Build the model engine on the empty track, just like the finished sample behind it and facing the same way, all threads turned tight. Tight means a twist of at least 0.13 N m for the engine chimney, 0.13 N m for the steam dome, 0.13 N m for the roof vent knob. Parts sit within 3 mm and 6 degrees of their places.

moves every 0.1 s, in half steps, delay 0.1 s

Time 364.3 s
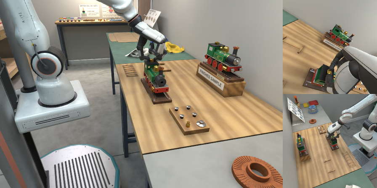C529 R517570458500600500600500499006t524546654i525584657m509564589r485560580l469559572e389475427

R498500499500552500500
R497500500500562500500
R499500502497574500500
R499500502496586502500
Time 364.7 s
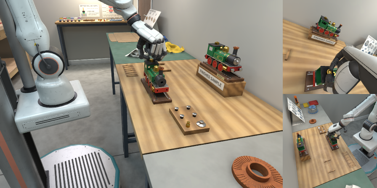C529 R516570458501600501589500454006t524546654i525584657m509564589r485560580l469559572e397474427

R499500502497594503500
R499502502499598502500
R497502503499600504500
R497504503499602504500
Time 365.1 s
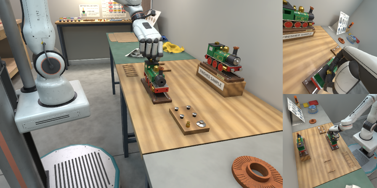C529 R516570458502600500537500407005t524546655i526582656m509564589r485560580l469559572e417474438

R499504504499602504500
R500504503499604504500
R500506503502604504500
R500506503503604503500
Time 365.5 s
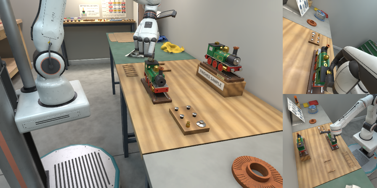C529 R516570459502600499461500408005t523546654i526582656m509564589r485560580l469559572e437480447

R502506501503604503500
R502506501503604503500
R503506500503602503500
R503504500503596503500
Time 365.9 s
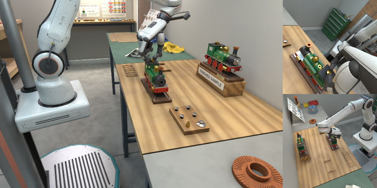C529 R516570460502600499411501454005t523546654i526582656m509564589r485560580l469559572e447485446

R504504498504590501500
R503504497504578501500
R503504497504562501500
R501504496504542501500
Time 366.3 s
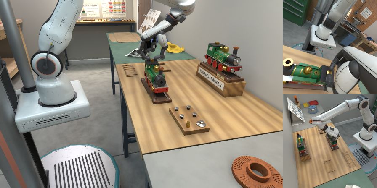C529 R517570460500600498402501519005t523547654i526583656m509564589r485560580l469559572e451486441

R500504497504518498500
Rt504507498i501493497r500501499
hold
R500504497503500500500
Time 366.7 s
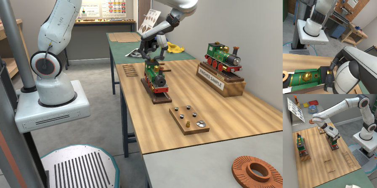C529 R517570460501600499407501538005t523547654i526583656m509564589r486560580l469559572e450485438

Rt501504499i500497499
Rt499500500i500499500r500499500
Rt499499500i500501500
Rt500498500i500502500
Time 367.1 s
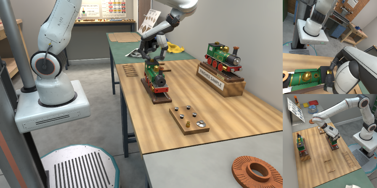C529 R517570460501600499407501538005t523547654i525583656m509564589r486560579l469559572e450485438

Rt500497500i500502500r500501500
Rt501497500i500502500
Rt500494500i499507499m500499506r500498503l501498505
Rt501496501i499508500m500499508r500497509l500498504
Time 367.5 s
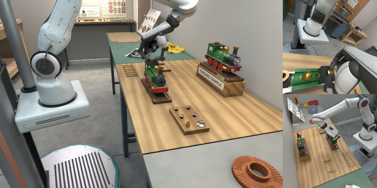C529 R517571460500600500407501538010t523544654i525586657m509564589r486560579l469559572e450485438

Rt500499500i499505500m500500508r500498506l501498508
Rt501501500i500501500m500500508r500499504l500499505
R498498499500488500500i500499500m500499507r500500503l500500504
R497498497500468500500m500499505l500500502
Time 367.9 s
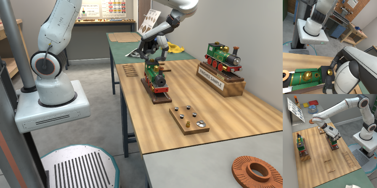C529 R517571460501600500407500538016t524541654i524593656m509563600r486557587l469556580e450485438

R496498499500448500500r500500503l501500502
R494500501500430500500m500500502r500500503l501500502
R494500501499416502500r500500503l501500502
R496500499497406500500r500500503l500499502
